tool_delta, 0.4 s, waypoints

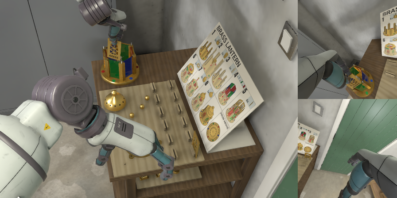R -22 682 405, 0 100 -1, 99 0 -13, 119, tips 21 -14 152, 30 130 154, 6 130 155. L -111 872 1062, -6 99 8, -34 5 -94, 0, tips 22 -48 153, 30 -66 154, 6 -65 154. Base. Camera 1109, 1 75 66, 100 -2 0

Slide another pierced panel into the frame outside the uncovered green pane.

R500500499500500500500t500500500m500500500 L493496503500498497500t502479491i499512494m501509495 B500500500
